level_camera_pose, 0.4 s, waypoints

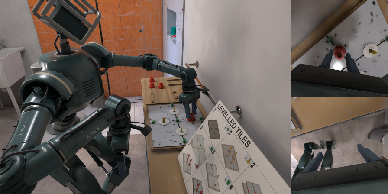R -98 507 520, -1 100 0, 1 0 -100, 110. L 205 573 889, 10 99 -11, -75 0 -67, 40. Base. Camera 635, -2 46 89, 100 5 0
R475627380499600500501500400110 L551643472510599489425500433040 B500500500

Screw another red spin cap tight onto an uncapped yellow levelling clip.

R475626380499600502501502400110 L543633484510599489426500433048
